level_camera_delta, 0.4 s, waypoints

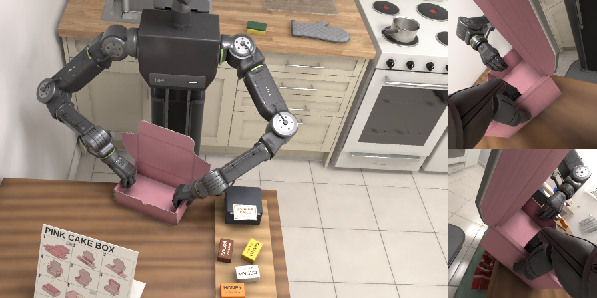R -208 1287 1051, -1 100 0, 93 1 -36, 4, tips 12 27 104, 14 44 105, 3 44 105, -10 47 101, -24 43 92. L 0 1288 972, 0 100 0, 93 0 -36, 9, tips 13 -31 105, 17 -54 105, 4 -52 105, -11 -51 102, -23 -51 92. Base. Camera 2148, 7 72 69, 99 -10 0

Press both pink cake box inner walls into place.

R500500500500500500496t503520492i502488495m500495497r500500500l502497499 L500501500501500500491t502479491i499511497m500507497r500504499l500503500 B501499500
